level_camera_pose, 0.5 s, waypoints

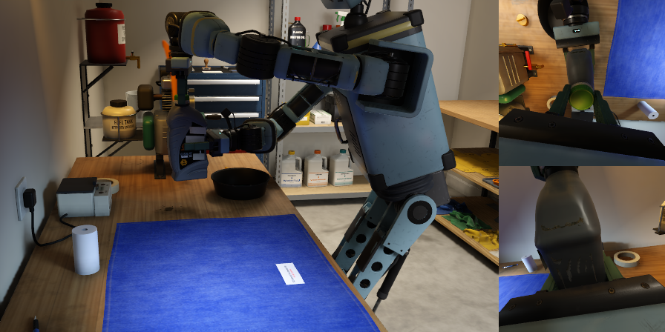R -181 384 1507, -94 1 -34, -34 -2 94, 55. L -188 249 1504, 1 100 0, 0 0 -100, 41. Base. Camera 1353, 1 29 96, 100 -2 0
R455596627406501466466498594055 L453562626501600500500500400041 B500500500

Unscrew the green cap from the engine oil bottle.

R455596627406501466466498594050 L453562626500600500554500416032
